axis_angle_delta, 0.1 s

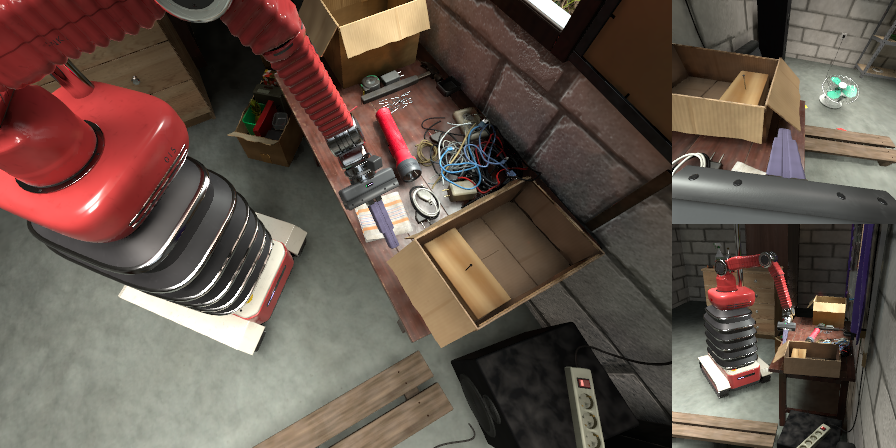R 666 139 77, 62 -54 -57, -66 -75 0, 0. Camera 696 -145 791, -22 36 -91, 93 36 -9

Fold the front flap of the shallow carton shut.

position: 0.3 -0.2 -0.1; gripper: 0.0
